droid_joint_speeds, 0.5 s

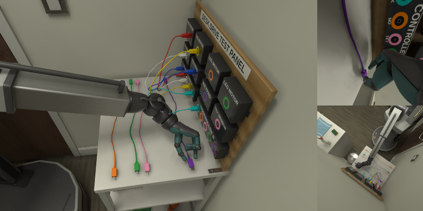R joints -22 68 268 -66 -44 26, 841 161 26, 24 -73 -64, 94 33 -2, 10, tips 15 27 122, 15 68 123, 6 36 87, -9 32 78, -18 32 70. Torso joints 710. Base. Camera 758 -191 644, -7 69 -72, 99 13 2

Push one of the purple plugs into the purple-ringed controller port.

[0.01, -0.03, 0.008, -0.03, 0.02, 0.03, 0.89, 0.000, 0.000, 0.000, 0.000, 0.000, 0.000, 0.000, 0.000, 0.000, 0.000, 0.000, 0.000, 0.000, 0.000, 0.000, 0.000, 0.000, 0.000, 0.000]
